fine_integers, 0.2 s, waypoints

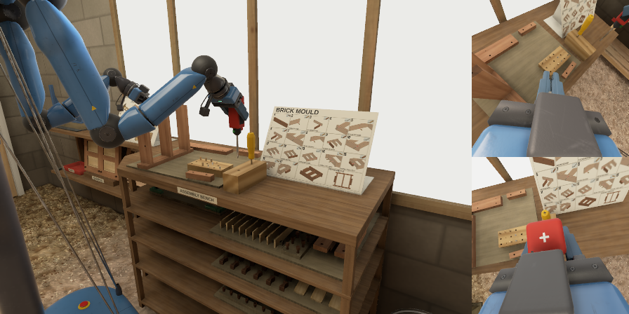R 579 -341 281, 69 14 -71, 20 -98 0, 46. L 496 58 275, 58 -53 -62, -64 -77 6, 6. Base. Camera -122 -1107 455, 63 71 -30, 74 -67 -3
57853,-34099,28055,-28191,-2837,-11662,4613,49645,5824,27468,24090,-8344,11416,618,0,0,0

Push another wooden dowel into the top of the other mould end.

57828,-34098,28141,-28197,-2836,-11667,3651,46348,13955,31624,24274,-8823,11878,0,-2,-17,0
